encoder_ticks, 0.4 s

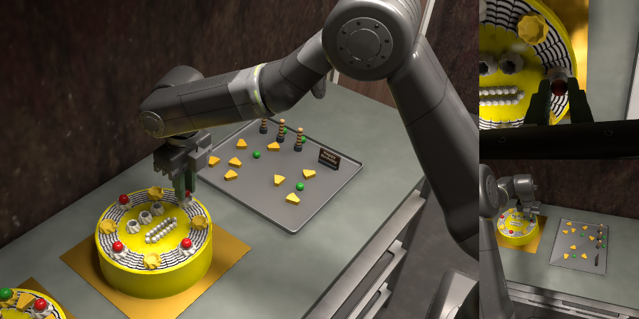R joints -9 51 67 0 63 15, 662 30 114, 0 0 -100, -11 -99 0, 18. Torso joints 438. Base. Camera 206 617 813, 38 -67 -64, -85 -52 3
1946,2625,2807,2050,2760,2224,18,438,0,0,2048

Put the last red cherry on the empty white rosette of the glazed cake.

1945,2634,2812,2050,2747,2225,25,438,0,0,2048
